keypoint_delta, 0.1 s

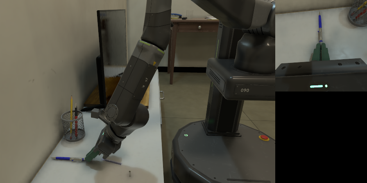R -164 461 534, -67 74 5, 7 0 100, 3. Camera 481, 0 39 92, 100 1 0

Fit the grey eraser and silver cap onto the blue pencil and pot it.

R499498500501501504500501495
